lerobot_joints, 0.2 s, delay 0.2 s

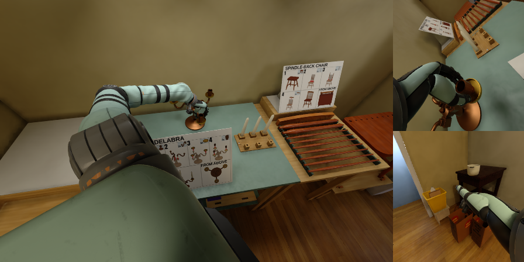R joints -28 44 44 99 55 -53 89, 277 -707 337, 74 6 -67, 8 -100 0, 0, tips 54 81 67, 19 68 88, 4 70 94. L joints 2 73 -20 83 92 -41 -4, 403 533 203, -2 3 -100, -99 16 2, 34, tips 13 -16 105, 20 -62 105, 5 -63 106. Torso joints 419. Base. Head 54 50. Camera 37 62 787, 37 52 -77, 81 -59 0
{"right_j1.pos": -27.6, "right_j2.pos": 44.1, "right_j3.pos": 44.0, "right_j4.pos": 98.7, "right_j5.pos": 55.3, "right_j6.pos": -53.4, "right_j7.pos": 89.1, "right_grip.pos": 0, "right_thumb_x.pos": 54.4, "right_thumb_y.pos": 80.5, "right_thumb_z.pos": 67.3, "right_index_x.pos": 19.0, "right_index_y.pos": 67.9, "right_index_z.pos": 88.1, "right_middle_x.pos": 4.2, "right_middle_y.pos": 70.4, "right_middle_z.pos": 93.7, "left_j1.pos": 2.3, "left_j2.pos": 72.8, "left_j3.pos": -20.0, "left_j4.pos": 82.9, "left_j5.pos": 92.0, "left_j6.pos": -41.3, "left_j7.pos": -3.9, "left_grip.pos": 42, "left_thumb_x.pos": 12.6, "left_thumb_y.pos": -16.0, "left_thumb_z.pos": 104.8, "left_index_x.pos": 19.6, "left_index_y.pos": -62.4, "left_index_z.pos": 105.5, "left_middle_x.pos": 5.0, "left_middle_y.pos": -62.8, "left_middle_z.pos": 105.6, "t1.pos": 418.7, "forward.pos": 0.0, "left.pos": 0.0, "turn_left.pos": 0.0, "pan.pos": 54.0, "tilt.pos": 50.0}

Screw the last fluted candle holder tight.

{"right_j1.pos": -27.5, "right_j2.pos": 44.1, "right_j3.pos": 44.0, "right_j4.pos": 98.7, "right_j5.pos": 55.3, "right_j6.pos": -53.5, "right_j7.pos": 89.1, "right_grip.pos": 0, "right_thumb_x.pos": 54.0, "right_thumb_y.pos": 80.8, "right_thumb_z.pos": 67.1, "right_index_x.pos": 19.1, "right_index_y.pos": 68.0, "right_index_z.pos": 88.1, "right_middle_x.pos": 4.3, "right_middle_y.pos": 70.1, "right_middle_z.pos": 93.8, "left_j1.pos": -0.3, "left_j2.pos": 62.0, "left_j3.pos": -11.4, "left_j4.pos": 94.8, "left_j5.pos": 48.3, "left_j6.pos": -67.8, "left_j7.pos": 74.2, "left_grip.pos": 42, "left_thumb_x.pos": 12.7, "left_thumb_y.pos": -15.8, "left_thumb_z.pos": 104.8, "left_index_x.pos": 19.6, "left_index_y.pos": -62.4, "left_index_z.pos": 105.5, "left_middle_x.pos": 5.0, "left_middle_y.pos": -62.0, "left_middle_z.pos": 105.5, "t1.pos": 418.3, "forward.pos": -0.2, "left.pos": 0.0, "turn_left.pos": 0.0, "pan.pos": 53.9, "tilt.pos": 50.0}
